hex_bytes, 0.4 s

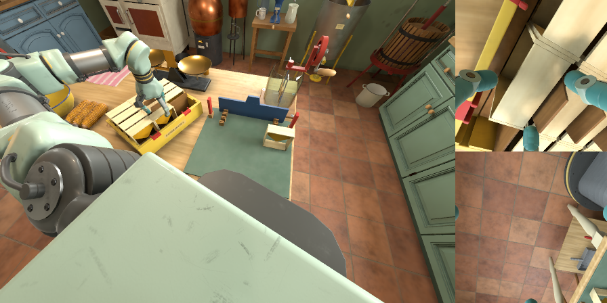R 531 264 -87, 0 100 0, -85 0 53, 142, tips 0 -82 147, 71 41 147, -71 41 147. L -295 465 492, -9 99 8, -93 -5 -37, 73, tips 0 44 146, 39 -22 147, -39 -22 147. Base. Head 32 59. Camera 1401, 0 86 51, 100 0 0

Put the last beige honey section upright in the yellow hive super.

80080080080080080000080080080080080080080080080099454C69B8278159CE7B9800800800800800800800800800800800800800800
